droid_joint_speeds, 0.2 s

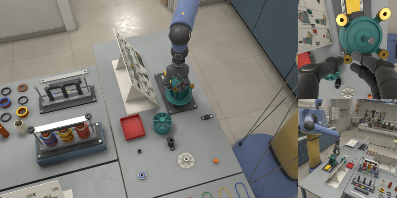R joints 96 48 -116 111 -68 -4 -18, 676 -299 201, -1 0 -100, -98 19 1, 15, tips 0 -20 176, 15 18 178, -15 17 178. Torso joints 898. Base. Camera 1033 484 1357, -15 -54 -83, -96 27 0

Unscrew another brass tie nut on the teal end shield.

[-0.08, 0.05, 0.13, -0.01, -0.05, -0.01, 1.73, 0.90, 0.000, 0.000, 0.000, 0.000, 0.000, 0.000, 0.000, 0.000, 0.000, -0.002, 0.000, 0.000, 0.00]
